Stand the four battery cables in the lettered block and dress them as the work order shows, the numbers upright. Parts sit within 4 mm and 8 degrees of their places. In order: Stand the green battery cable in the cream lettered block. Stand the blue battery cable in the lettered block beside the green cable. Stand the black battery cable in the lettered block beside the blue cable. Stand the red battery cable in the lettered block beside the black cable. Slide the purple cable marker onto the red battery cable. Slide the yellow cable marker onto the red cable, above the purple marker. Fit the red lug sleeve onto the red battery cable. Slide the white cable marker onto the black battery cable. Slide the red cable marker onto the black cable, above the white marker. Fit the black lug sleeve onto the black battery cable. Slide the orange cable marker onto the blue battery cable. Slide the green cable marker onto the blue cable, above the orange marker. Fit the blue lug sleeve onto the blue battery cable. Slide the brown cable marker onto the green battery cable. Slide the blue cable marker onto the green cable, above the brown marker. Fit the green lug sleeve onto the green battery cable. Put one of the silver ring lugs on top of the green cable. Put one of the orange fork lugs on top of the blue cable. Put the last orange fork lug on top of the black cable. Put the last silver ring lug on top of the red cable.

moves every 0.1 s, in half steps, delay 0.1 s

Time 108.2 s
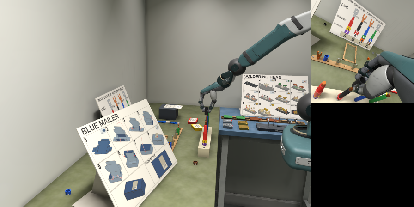C514 R562580551493599492422500562009t515535624i524559625m506559624e653477503

R502520498
R502520500
R502522500
R500526500
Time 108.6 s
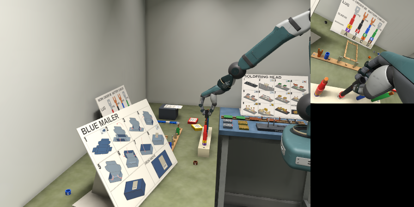C514 R562584551493599492422500562009t515535624i524559625m506559624e651478504

R500538500500500502500
R500552500502500502500
R500564500502500502500
R500568500t502508498i499495499m500497499
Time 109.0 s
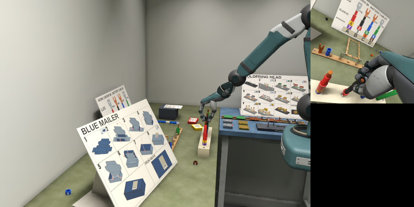C514 R562594551492599493422499562009t515535624i524559625m506560624e643479509

R500560500t501503500i500498500m500499500
R500544500t500499500i500501500m500501500
R502524500t500497500i500503500m500503500
Rt500495500i500505500m500505500
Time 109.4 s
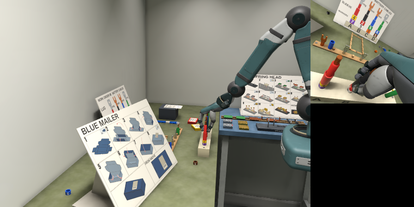C514 R562604551492599493422498562013t515533625i524561626m506561625e635481513

Rt500491499i500509499m500509500
Rt500493500i500506500m500506501
Rt500496500i499504500
hold
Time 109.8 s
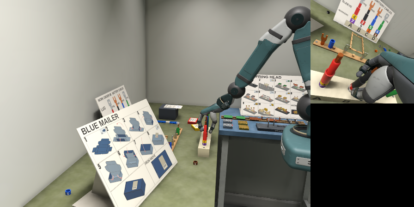C514 R562604551492599493422498562028t515525625i524568625m506569625e635481513

R500496500
R500482500m501500500
R500460500
R500432500
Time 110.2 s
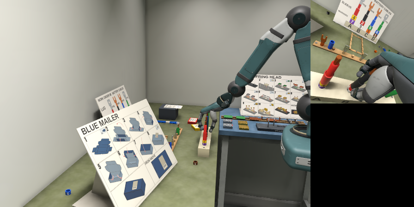C514 R562600551492599493422498562028t515525625i524568625m507569626e639480511

R500410500
R500398500
R498394502
R486400514500502500500
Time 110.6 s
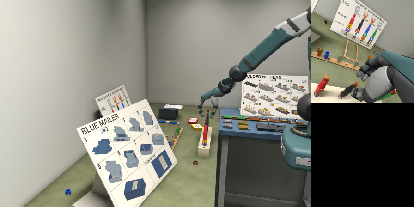C514 R562580551492599493422498562028t515525625i524568625m507569626e653477503

R470414531
R449452552500504500500
R435494569500506500500
R430526576500506500500
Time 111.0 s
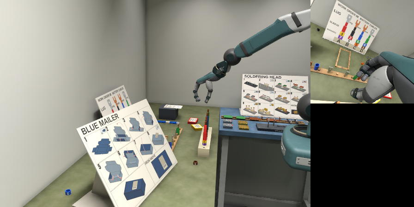C514 R553568560492599493424498565028t515525625i524568625m507569626e648478506

R433542575500506500500
R435550573500506500500
R437556571
R437558569500504500500
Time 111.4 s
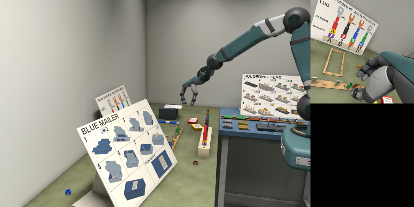C514 R539578575493599493426500567028t515525625i524568625m507569626e630483519

R437556569500504502500
R437556571502504502500
R437558571502504502500
R437558569
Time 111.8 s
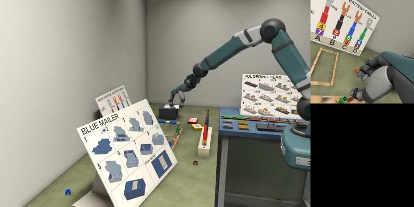C514 R524591592493599493428500570028t515525625i524568625m507569626e615494531

R439556569500504500500
R439556569
R437558569
R440558567502502502500
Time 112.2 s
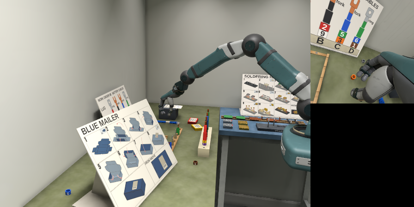C514 R513601604493599492429501571028t515525625i524568625m507569626e602510542

R444556562
R461550544500502502500
R479544524
R493526509
